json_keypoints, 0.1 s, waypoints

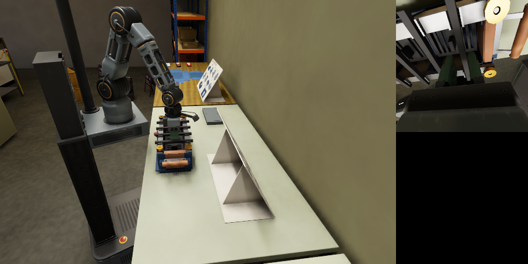R 249 -269 165, 0 0 -100, -40 -92 0, 25. Base. Camera -77 -1053 682, 43 74 -51, 87 -49 2
{"arm": {"points": [249.8, -268.7, 285.1, 258.5, -248.3, 165.0, 240.5, -289.4, 165.1]}, "base": [0.0, 0.0, 0.000]}

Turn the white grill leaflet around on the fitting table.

{"arm": {"points": [282.5, -255.9, 332.4, 299.0, -231.6, 212.5, 267.1, -279.4, 212.2]}, "base": [0.5, 0.0, 0.000]}
